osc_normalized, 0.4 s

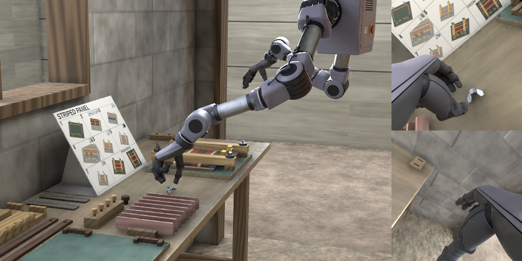R 480 -339 237, 0 0 -100, 100 0 0, 96, tips 15 -12 123, 26 105 124, 5 106 125, -16 106 122, -40 102 103. L 383 643 52, 0 0 -100, -99 -13 0, 30, tips 15 -24 124, 22 -69 126, 5 -69 125, -11 -40 66, -27 -38 60. Base. Camera -558 2257 597, 45 -87 -20, -89 -46 1

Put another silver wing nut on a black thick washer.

[0.000, 0.000, 0.000, 0.000, 0.000, 0.000, -1.00, 0.000, 0.000, 0.000, 0.000, 0.000, 0.000, 0.000, 0.000, 0.000, 0.000, 0.000, 0.000, 0.000, 0.000, 0.000, -0.044, -0.116, -0.125, 0.003, 0.001, -0.131, 0.36, 0.000, 0.000, 0.000, 0.000, 0.000, 0.000, 0.000, 0.000, 0.000, 0.000, 0.000, 0.000, 0.000, 0.000, 0.000, 0.000, 0.000, 0.000]
